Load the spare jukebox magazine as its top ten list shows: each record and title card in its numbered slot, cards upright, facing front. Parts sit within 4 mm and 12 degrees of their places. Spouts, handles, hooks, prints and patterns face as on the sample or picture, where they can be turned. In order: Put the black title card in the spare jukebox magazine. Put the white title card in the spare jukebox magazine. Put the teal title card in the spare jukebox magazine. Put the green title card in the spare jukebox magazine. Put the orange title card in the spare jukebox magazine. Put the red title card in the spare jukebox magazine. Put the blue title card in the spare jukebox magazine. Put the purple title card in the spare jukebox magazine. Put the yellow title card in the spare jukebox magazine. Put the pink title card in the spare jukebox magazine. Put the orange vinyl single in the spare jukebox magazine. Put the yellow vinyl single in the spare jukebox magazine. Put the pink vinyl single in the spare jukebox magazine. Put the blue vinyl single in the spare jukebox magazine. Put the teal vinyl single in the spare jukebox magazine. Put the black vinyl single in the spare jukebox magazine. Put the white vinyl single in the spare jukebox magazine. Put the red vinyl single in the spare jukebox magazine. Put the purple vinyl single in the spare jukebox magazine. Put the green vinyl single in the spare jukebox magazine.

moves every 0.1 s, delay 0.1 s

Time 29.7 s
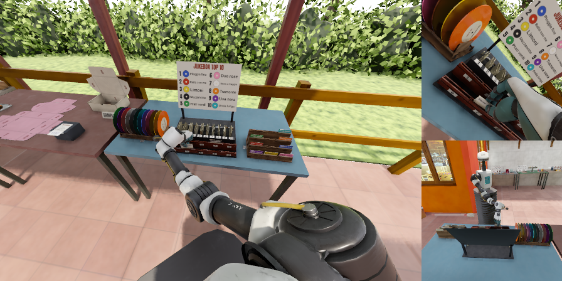C544 R466648399515598510505489599000t516541624i524554625m507553625r490542556l478542551e498608300 E468543

R501505499501500508500
R504507498502500512500
R504505498
R502500498501500504500
R500498499500500501500
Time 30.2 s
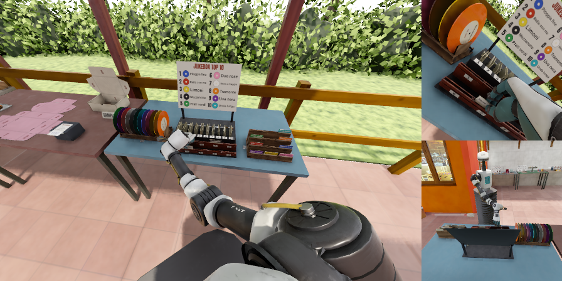C544 R467651399503599511506489599000t516541624i524554625m507553625r490542556l478542551e501611298 E468543

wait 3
Rt502511496m499494497r500501499
hold
hold
R500499499
hold
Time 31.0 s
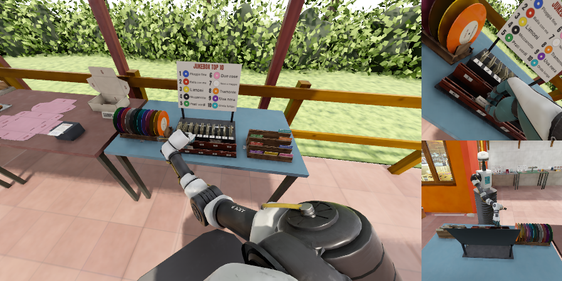C544 R467651399502599511506489599000t516541624i524554625m507553625r490543556l478542551e501611298 E468543

hold
hold
R500499499t501506498i499498499m499497498
Rt499500500i500499500m500499500
Rt500498500i500502500m500502500
R500499498t500496500i500504500m500504500
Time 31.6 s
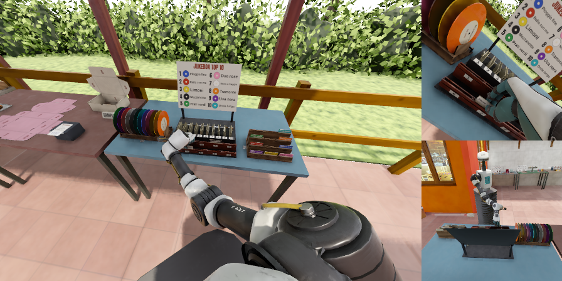C544 R467651399502599511506489599000t516540624i524554626m507554625r490543556l478542551e501612298 E468543

Rt500494500i500507500m500507500r500499502l500499501
Ri500505500r500498506l501497503
R499498499r500499504l500499504
Rr500497504l500499503
Rr500499505l501499505
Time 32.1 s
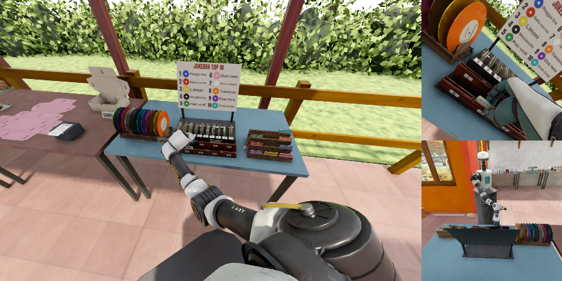C544 R467651399502599511506489599012t516534624i524561625m507561625r490541560l478540554e501612298 E468543

Rt499500500
Rr500501503l501500504
hold
R500493499r500500501l500500501
R500485499
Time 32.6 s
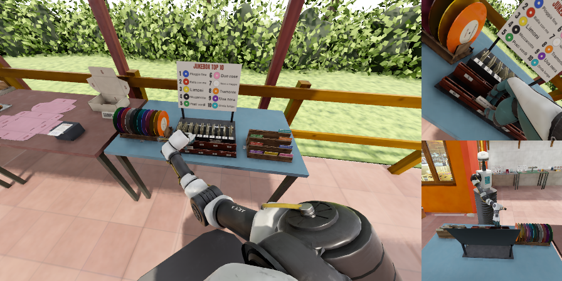C544 R467651399502599511506489599012t515533624i524561625m507561625r490540565l479539560e501612298 E468543

R500476499
R499471498
R499469498
R500469499
R508471501
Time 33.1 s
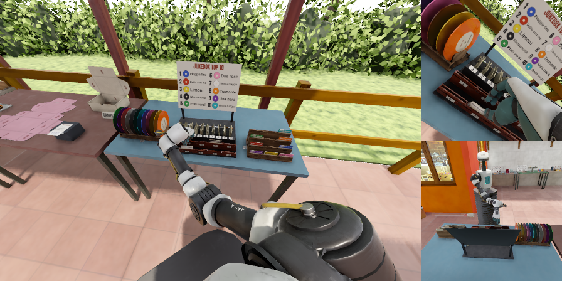C544 R467640399502599511506489599012t515533624i524561625m507561625r490540566l479539560e500610299 E468543

R521475504
R537482508
R549489511499499500500
R557493512
R559494513
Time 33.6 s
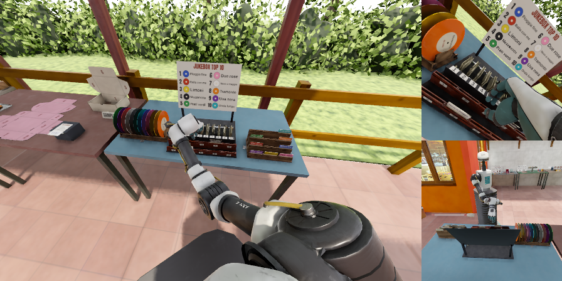C544 R482631403502599510505489599012t515533624i524561625m507561625r490540566l479539560e507612302 E468543

R559494512500499500500
R558494513
R559494512500499500500
R559493513
R559493513499499500500
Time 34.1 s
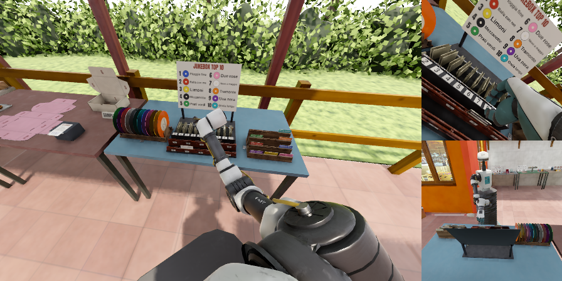C544 R510630409502599510504490599012t515533624i524561625m507561625r490540566l479539560e530614309 E468543

R559494513
R560494513
R559494512
R559493513500499500500
R559494512
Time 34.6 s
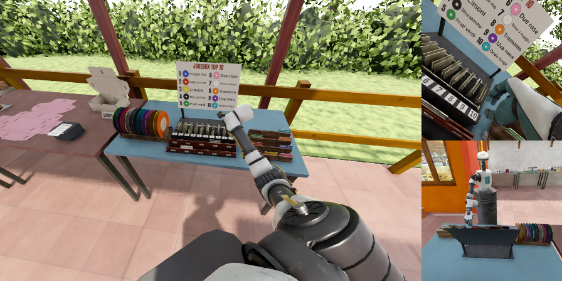C544 R539628416502600509503491600012t515533624i524561625m507561625r490540566l479539560e556608313 E468543

R559493513500499501500
R559493512
R559493512499499500500
R557494512
R549494511
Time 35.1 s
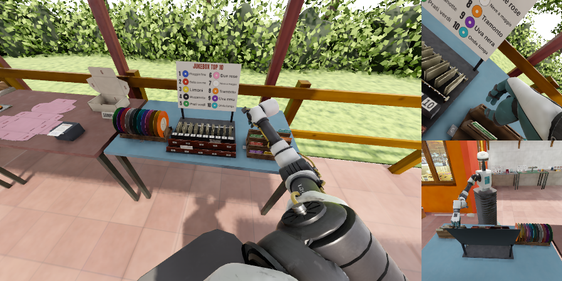C544 R567626423501600507501492600012t515533624i524561625m507561625r490540566l479539560e575596316 E468543

R536495507
R521496503
hold
hold
hold
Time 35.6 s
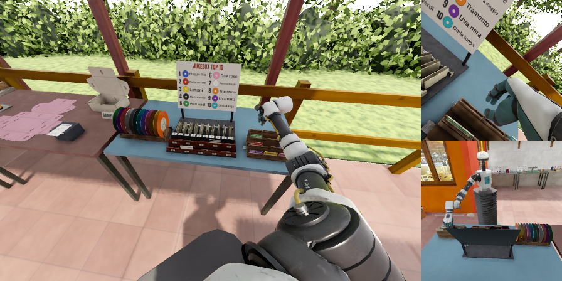C544 R580625426501600508501492600012t515533624i524561625m507561625r490540566l479539560e579589318 E468543

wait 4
R499497498
hold
hold
hold
B500499499
B499494493
B497485483
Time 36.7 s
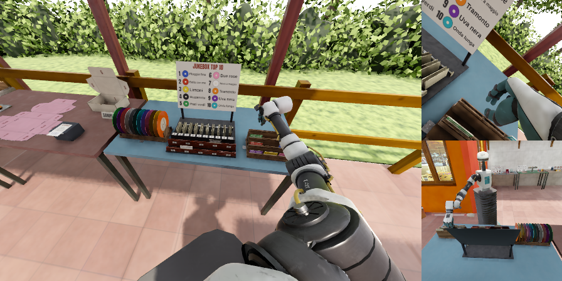C544 R580624426501600508501492600012t515533624i524561625m507561625r490540566l479539560e579589318 E468543

B495475472
B493470466
B493470467
B495477475
B498487486
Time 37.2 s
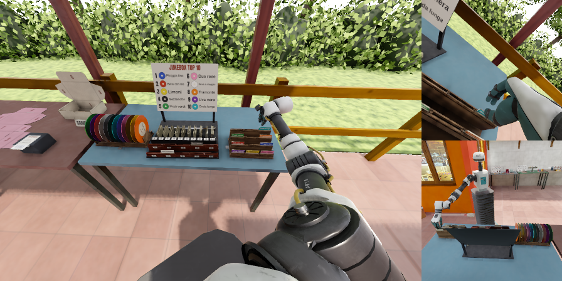C544 R580625426500600507501493600012t515533624i524561625m507561625r490540566l479539560e576589318 E468543

hold
hold
hold
hold
hold
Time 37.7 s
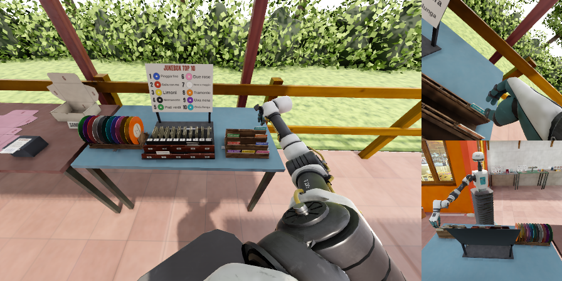C544 R580624426501600508501492600012t515533624i524561625m507561625r490540566l479539560e580589318 E469543

hold
hold
hold
R499503497
R500511497
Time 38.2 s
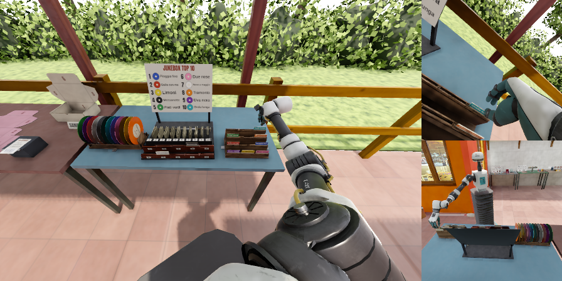C544 R580624426501600508501492600012t515533624i524561625m507561625r490540566l479539560e579589318 E468543

R500517497500500501500
R500517497
R500514497
R499511498t500505500i500495500m499495500
R499506499
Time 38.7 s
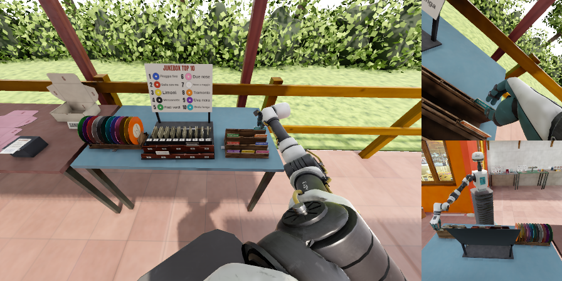C544 R580632425500600508501492600012t515534624i524561625m507561625r490540566l479539560e578592317 E468543

Rt500505500i500495500m500494500
Rt500505500i500495500m500495500
Rt500505500i500495500m500495500
Rt500501499i500499499m500499499
Rt501506498i499498499m500498498r500500499l500500499
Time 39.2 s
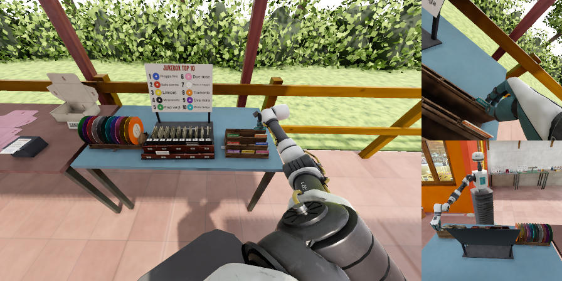C544 R580634426500600508501492600000t515539625i524554626m506553626r490540566l479539560e577592317 E468543

Rt501510496i498497498m500496497r500500497l501500497
R499494498t501511496i499495498m499495497
R499487498t501511496i499494498m499494498r500500497l501501497
R497477497r500500497l501500497
R492467494l500500498
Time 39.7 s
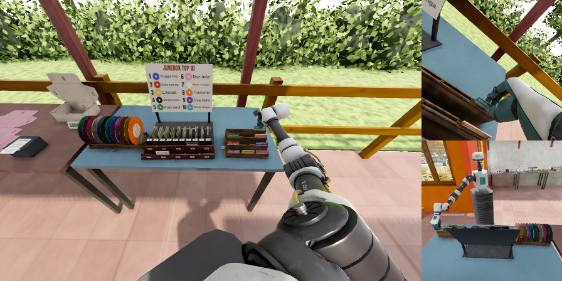C544 R580631426500600508501492600000t515541624i524553625m506553625r490540562l479540556e578592317 E468543

R478469488500499499500r500500497l500500498
R461483481500499498500
R447498475500499498500m500494497r500501497l500501498
R442504473500500498500
R442504474500500497500
